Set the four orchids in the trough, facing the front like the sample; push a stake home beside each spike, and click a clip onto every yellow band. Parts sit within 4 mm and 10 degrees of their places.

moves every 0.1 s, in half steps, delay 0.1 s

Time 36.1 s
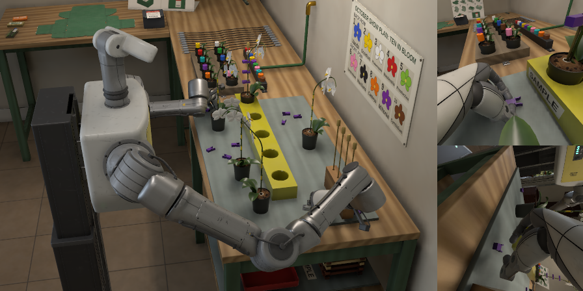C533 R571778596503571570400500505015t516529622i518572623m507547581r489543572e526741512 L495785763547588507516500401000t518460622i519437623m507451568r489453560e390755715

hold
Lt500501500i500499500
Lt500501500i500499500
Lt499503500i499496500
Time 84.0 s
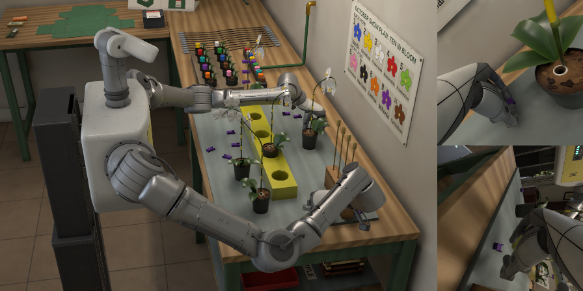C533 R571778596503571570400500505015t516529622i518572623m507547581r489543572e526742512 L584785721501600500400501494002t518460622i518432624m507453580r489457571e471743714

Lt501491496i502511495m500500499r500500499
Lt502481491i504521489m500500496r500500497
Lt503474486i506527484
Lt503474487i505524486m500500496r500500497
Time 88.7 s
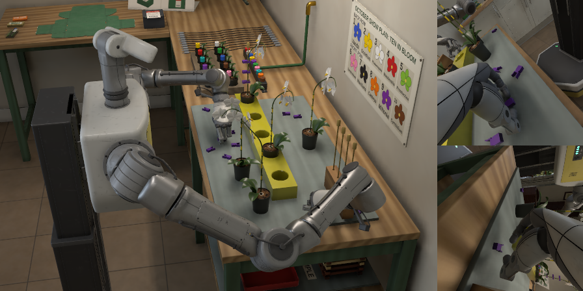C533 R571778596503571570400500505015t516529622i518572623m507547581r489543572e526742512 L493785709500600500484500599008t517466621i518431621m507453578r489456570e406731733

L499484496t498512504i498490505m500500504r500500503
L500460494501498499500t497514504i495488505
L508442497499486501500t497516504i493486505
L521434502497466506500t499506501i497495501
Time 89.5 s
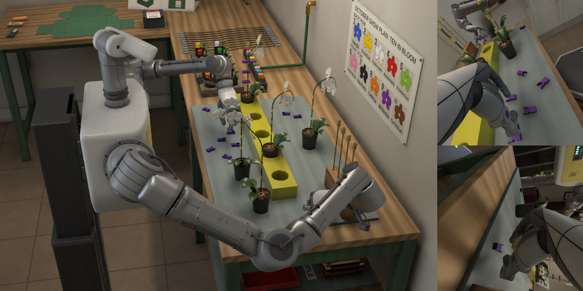C533 R571778596503571570400500505015t516529622i518572623m507547581r489543572e526742512 L501769710494600496454501589017t516473622i517427624m507453580r489456572e409724736

L596456506486438506500
L595462505487438504500
L592472502489436503500
L586482499490436501500
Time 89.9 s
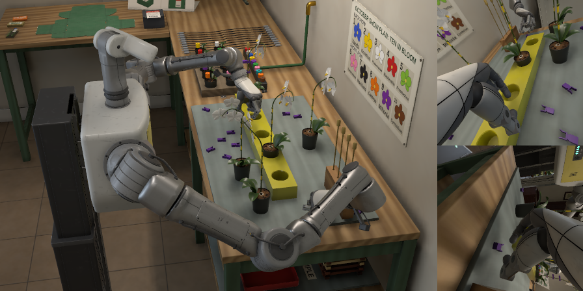C533 R571778596503571570400500505015t516529622i518572623m507547581r489543572e526742512 L521760711493598482419505559015t516471622i518428624m507453580r489456572e419724737

L581490496490436499500
L574498498493436499500
L565506503493436499500
L559512509493436499500e533550479
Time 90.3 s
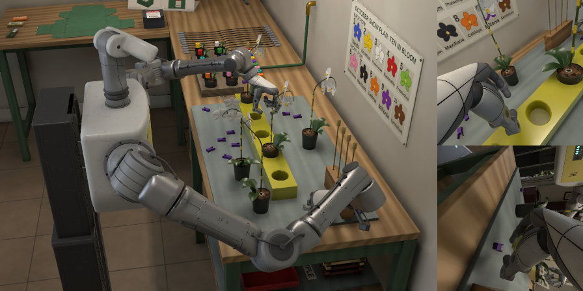C533 R571778596503571570400500505015t516529622i518572623m507547581r489543572e526742512 L539758711501596473402505517015t516471622i518428624m507453580r489456572e427726736

L551518517493436499500e534556475
L547522527494436500500e536558470
L539528540494436497500
L535532550494436497500
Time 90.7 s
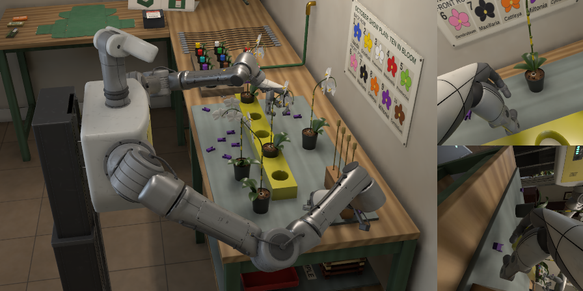C533 R571778596503571570400500505015t516529622i518572623m507547581r489543572e526742512 L551761716513595471404504471015t516471622i518428624m507453580r489456572e433736731

L529536561493436499500
L527536569493436496500
L524538578494436494500
L521540584494436494500
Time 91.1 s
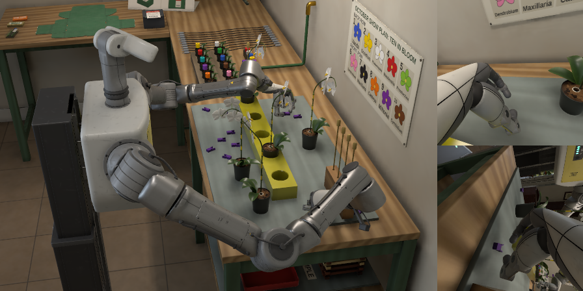C533 R571778596503571570400500505015t516529622i518572623m507547581r489543572e526741512 L559769731530592475431502427015t516471622i518428624m507453580r489456572e441749723

L518538581494438494500
L515536575496442493500
L511530559499450493500
L507522538500462494500
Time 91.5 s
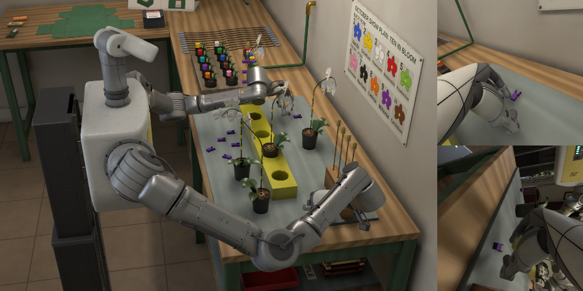C533 R571778596503571570400500505015t516529622i518572623m507547581r489543572e526741512 L564775746541590484463500407015t516471622i518428624m507453580r489456572e447754717

L504512518501476496500
L500506506501488499500
hold
L499498499
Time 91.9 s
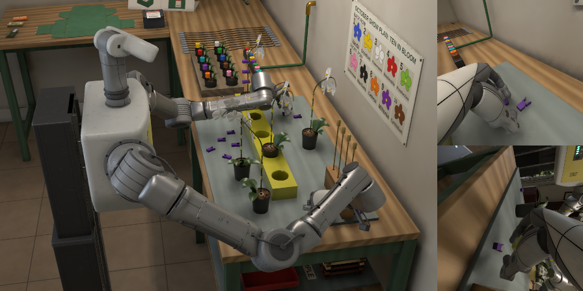C533 R571778596503571570400500505015t516529622i518572623m507547581r489543572e526741512 L565779752547588491482500402015t516471622i518428624m507453580r489456572e452757713

hold
L504502499
L516512496500504500500
L525520494500506500500e524494496
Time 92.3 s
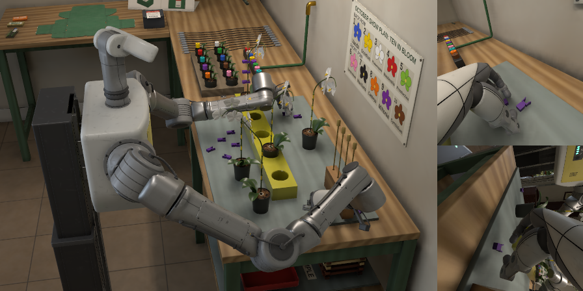C533 R571778596503571570400500505015t516529622i518572623m507547581r489543572e526741512 L566780752546588492482500402015t516471622i518428624m507453580r489456572e452757713

L528524494501506501500
L521520496
L510512496
L501506496
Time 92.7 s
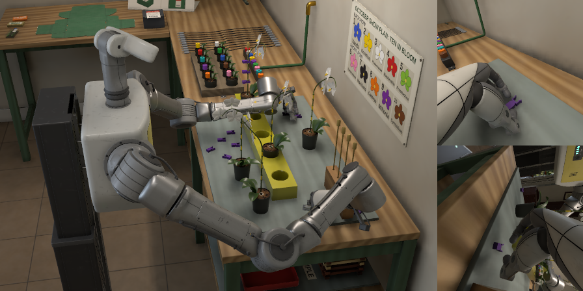C533 R571778596503571570400500505015t516529622i518572623m507547581r489543572e526742512 L571785752545589490478500402015t516471622i518428624m507453580r489456572e457756712

hold
hold
hold
Lt500497500i500504500
L499502499t500496500i500505500
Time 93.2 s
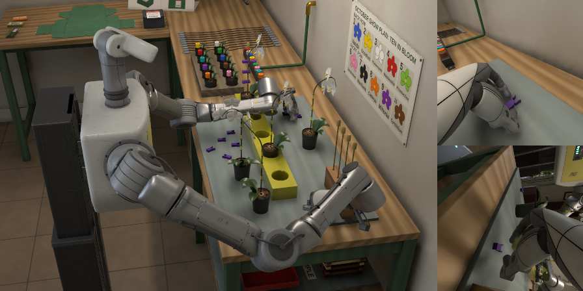C533 R571778596503571570400500505015t516529622i518572623m507547581r489543572e526742512 L572785752546589491479501402014t516471622i518428624m507453580r489456572e457756711

hold
Lt501496500i501505500
Lt501496500i501505500
Lt501496500i501505500
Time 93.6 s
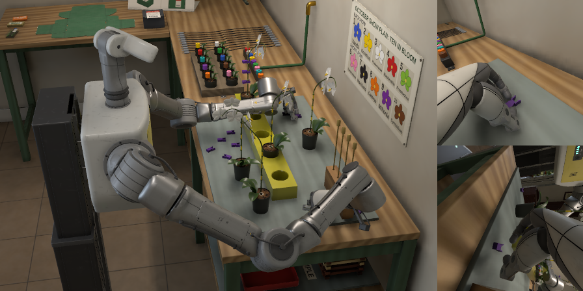C533 R571778596503571570400500505015t516529622i518572623m507547581r489543572e526742512 L572785752546589491479501402007t517465622i519432624m507453580r489456572e457756711

Lt501496500i500505500
Lt501496500i500505500
Lt501496501i500505500
Lt500497499i501505498
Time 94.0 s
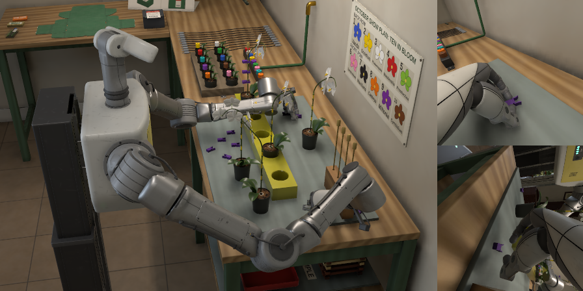C533 R571778596503571570400500505015t516529622i518572623m507547581r489543572e526742512 L572785752546589491479501402002t518462622i519435624m507453580r489456572e457756711

Lt501486494i503515491m500500497r500500497
Lt502477488i505524485
L499492496t503474487i505525484m500500496r500500497
L497476497t503474488m500500497r500500497
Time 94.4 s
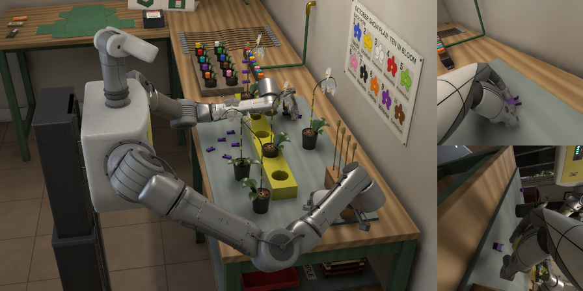C533 R571778596503571570400500505015t516529622i518572623m507547581r489543572e526742512 L572785752545589490479500402000t518461621i519437622m507453578r489456569e457756711

L490456493t502476489i504522487m500500497r500500497
L475442486504496499500t501481492i503518491m500500497r500500497
L452438474510492501500t501487495i502513494m500500497r500500497
L424440463514488503500t501486494i501514493m500500497r500499497e453510512
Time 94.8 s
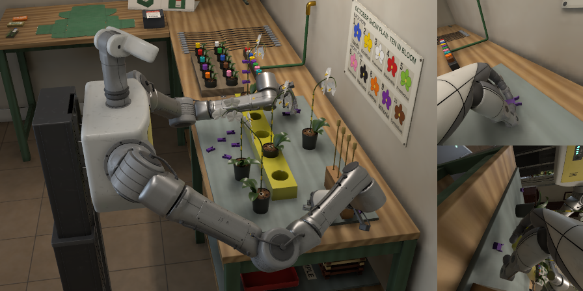C533 R571778596503571570400500505015t516529622i518572623m507547581r489543572e526742512 L568776750546589493481502402000t518460621i521437623m507453574r489456565e456756713

L403446456516488501500t501483493i501516491m500500497r500499497e438514511
L390454454514488500500t502480491i503519489m500500497r500499497e431520507
L384464460510486501500t502477490i504521488m500500497r500499498e428522501
L380474467504482499500t503475488i505523486m500499497e426522497
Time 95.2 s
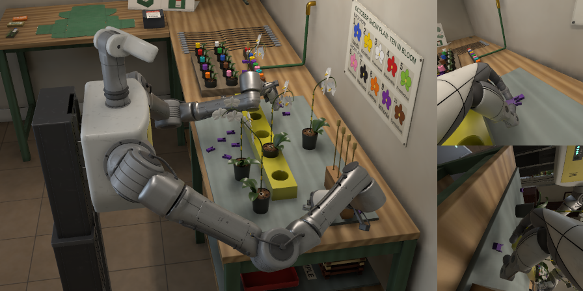C533 R571778596503571570400499505015t516529622i518572623m507547581r489543572e526742512 L548766742546589507489513401000t518461622i520437623m507452570r489455562e442759715

L378486480497478494500t503474487i504524484r500498499e418524491
L373500491490478493500t503474487e411528484
L374514501486480494500t503474487i505524485e405526478
L377528506486482497500t503474487e401522474
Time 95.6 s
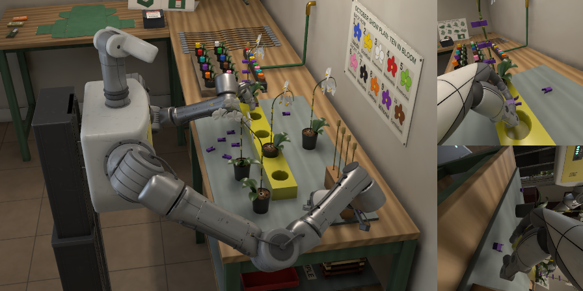C533 R571778596503571570400499505015t516529622i518572623m507547581r489543572e526742512 L523764739549587511504510401000t518461622i519437623m507452567r489453560e424764713

L390542511487484501500t503474487e405518470
L405558509490488504500t503474487e415516466
L433566507493492504500t503474487e435512469
L465566501496494504500t503476488i505522486
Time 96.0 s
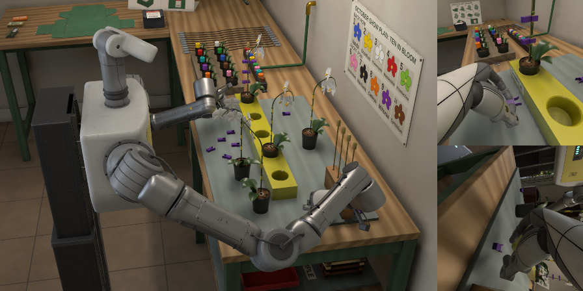C533 R571778596503571570400500505015t516529622i518572623m507547581r489543572e526741512 L502774741548588508514501401000t518460622i519437623m507452567r489453560e403768707

L486554500t502481491i503518490m500499499r499500499
L496538499t501486494i502512494
L497520497t501488495i502510495
Lt501489496
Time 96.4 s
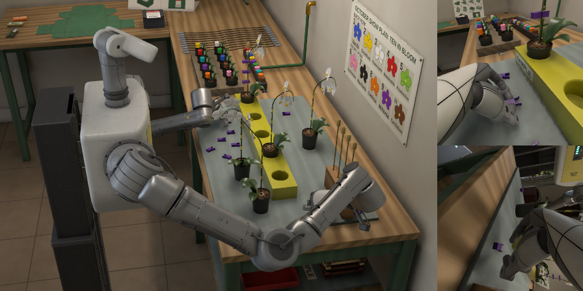C533 R571778596503571570400500505015t516529622i518572623m507547581r489543572e526742512 L499785741546588508516500401001t518461622i520437623m507451567r488453559e397771701

Lt501488495m500501501
Lt501489495
Lt501489495i501511495r501500501
Lt500494498i500506498
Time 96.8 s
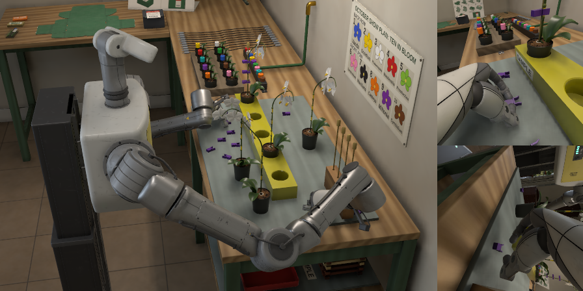C533 R571778596503571570400500505015t516529622i518572623m507547581r489543572e526742512 L499785741546588508516500401000t518461621i520437623m507451567r488453559e397771701

L499498499t500499500i500500501m500499499r499500500
Lt500500501i501499500r499500499
Lt500501500
Li500499500
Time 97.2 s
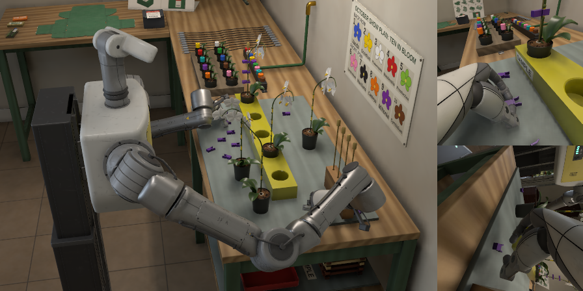C533 R571778596503571570400500505015t516529622i518572623m507547581r489543572e526742512 L499785741546588508516500401003t518462622i519436623m507451567r488453559e397771701

Lt500501500i500499500
Lt499505500i499495500m500501501r500500501
Lt499508500i499492500m500502506r501502505
Lt498510500i498491500m500502509r501503508
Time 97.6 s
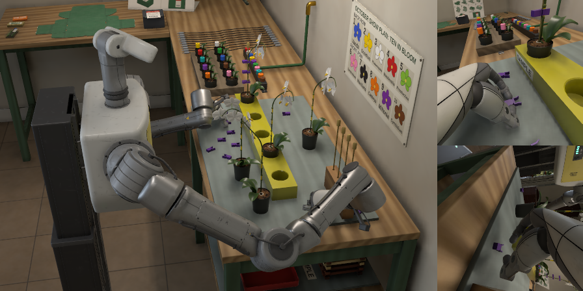C533 R571778596503571570400500505015t516529622i518572623m507547581r489543572e526742512 L499785741546588508516500401008t517465621i519432623m507452568r488454561e397771701

L499498499t499509501i498493501m500501509r501502508
L499486499i498495501m499500507r500501506
L499464499t499501501i499499501m499500505r500501505
L511444497501502501500t501490498i502509497m500500501r500500501e528484528
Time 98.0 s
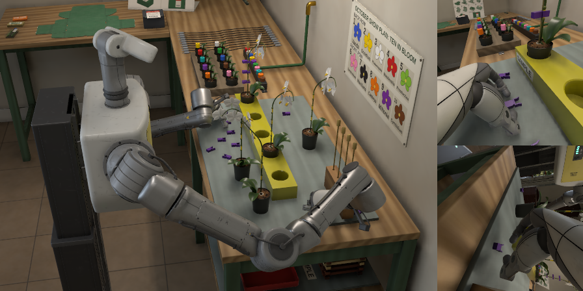C533 R571778596503571570400500505015t516529622i518572623m507547581r489543572e526742512 L499783741546588508516500401018t516473622i517425624m507453578r489456569e397771701

L530432493501504504500t502480495i503519493m500500497r500499497e555478541
L561430488500508506500t500499500i500501500m500500501r500500501e586478547
L591434483500512506500t499506502e614476544
L610442484501512507500i498491504m500500502e630472537
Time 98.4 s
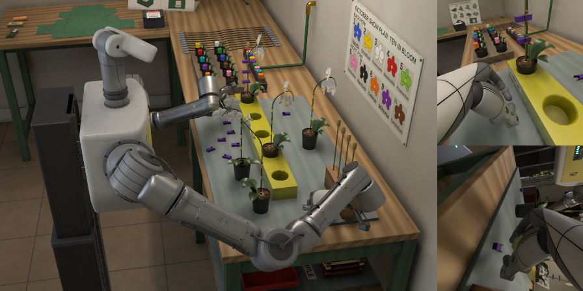C533 R571778596503571570400500505015t516529622i518572623m507547581r489543572e526742512 L511769739543590506511501401007t517466621i518432622m507453579r489457570e414766711

L619450484503512508500m500500501e634468528
L623458485503512508500e631464519
L626468491506512509500e627462509
L623482502508510511500e620458502
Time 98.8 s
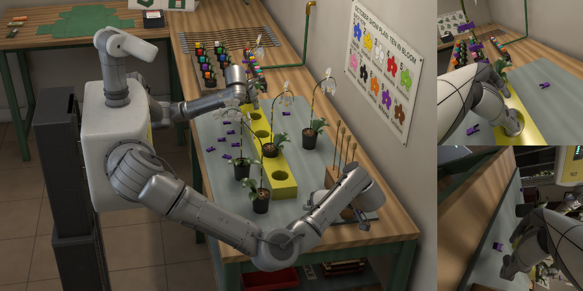C533 R571778596503571570400500505015t516529622i518572623m507547581r489543572e526741512 L536761737537593504502504400013t516470622i518429624m507453580r489457571e441759715

L619500515510506513500e612458496
L599520532508502514500e593462492
L572538550504498516500e571470489
L538554564497492514500e545478492
